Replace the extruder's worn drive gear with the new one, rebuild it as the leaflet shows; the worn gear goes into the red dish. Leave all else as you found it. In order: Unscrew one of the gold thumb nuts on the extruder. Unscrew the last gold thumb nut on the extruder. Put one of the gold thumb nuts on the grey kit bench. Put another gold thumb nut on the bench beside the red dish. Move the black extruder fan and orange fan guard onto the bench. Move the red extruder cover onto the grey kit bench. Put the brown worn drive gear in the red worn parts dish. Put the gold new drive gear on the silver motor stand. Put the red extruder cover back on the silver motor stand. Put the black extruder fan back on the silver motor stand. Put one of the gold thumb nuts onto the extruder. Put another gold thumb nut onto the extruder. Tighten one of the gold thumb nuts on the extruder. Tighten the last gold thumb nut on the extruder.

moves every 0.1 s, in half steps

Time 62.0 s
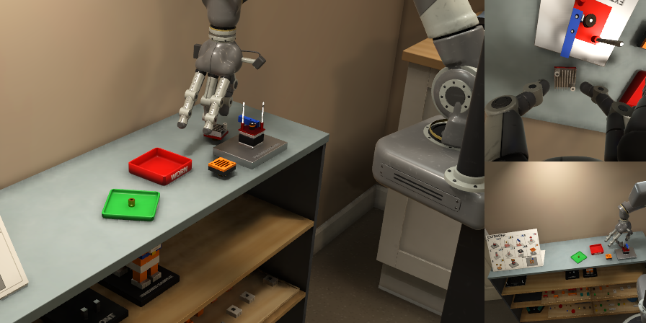C527 R496672648498600498461498408049t500462676i530624657m500535679r470624657e580552633

R521448484500556498500t500512500m500487500
R527458480500568498500t500513500m500488500
R527462480500574498500t500506500
R528464480500574498500t500505500
R529466482500574498500t500503499i500499501m500494498r500499501
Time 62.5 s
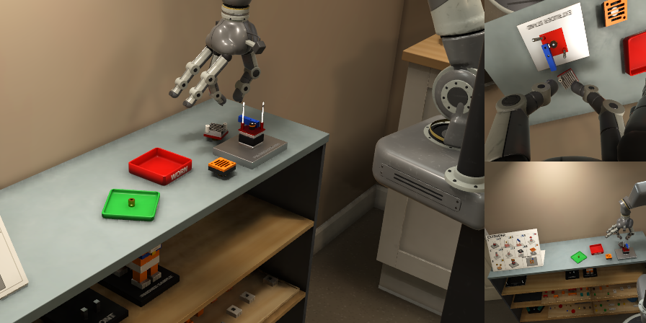C527 R503660643498600500413498450019t500476676i530624657m500519679r470624657e589545622

R528466480500574498500t500502500i500501499m500500499r500501500
R528464480500574500500m500501500
R528464480500574498500i500501499
R528464480498574498500
R527466482498572498500
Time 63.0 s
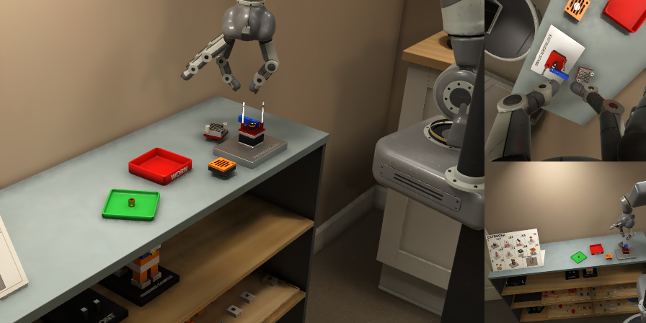C527 R511650638499600500402499521017t500478676i530625657m500519678r470625657e599540613

R525472482500568498500
R519492486500554498500
R515514491500538498500
R508528495500520500500
R502530498
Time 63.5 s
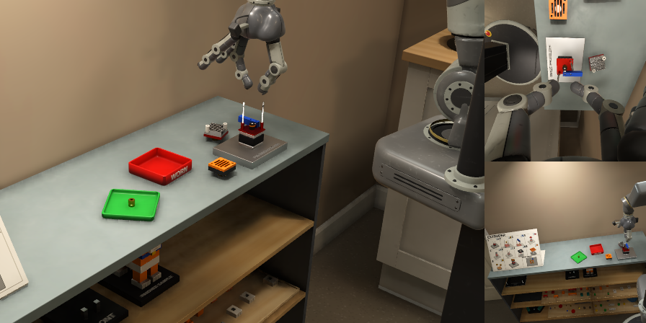C527 R516650635500600501421499561017t500478676i530625657m500519678r470625657e603539610

R500518500498500500500
hold
R500498500500500500500
hold
R500502500
